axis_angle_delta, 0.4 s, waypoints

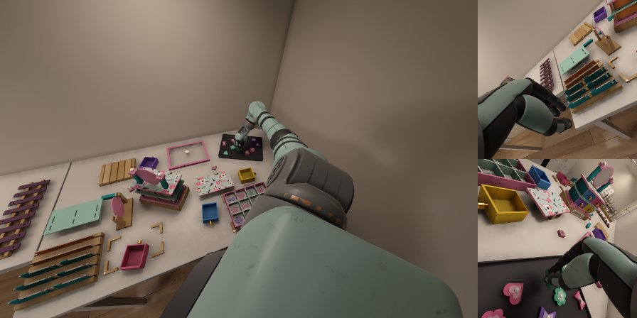R 348 -603 53, 0 -1 -100, 39 92 -1, 0, tips 13 32 105, 14 47 106, 5 37 55. L 423 238 196, 0 0 -100, -93 38 0, 14, tips 13 -26 105, 17 -52 106, 3 -52 106. Base. Head -59 46. Camera 65 -70 637, 31 -59 -75, -85 -52 5

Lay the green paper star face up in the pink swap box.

right position: 0.0 0.0 0.4; rotation: 0.54 -0.84 0.02 0.5; thumb: 0.0 0.5 -0.2; index: 0.1 -0.4 -0.1; middle: 0.0 0.0 0.1
left position: 0.1 0.0 0.0; rotation: -0.39 0.32 0.86 0.5; gripper: 1.4; thumb: 0.0 0.0 0.0; index: 0.0 -0.1 0.0
base: 0.0 0.0 0.0
head: 0.1 0.0
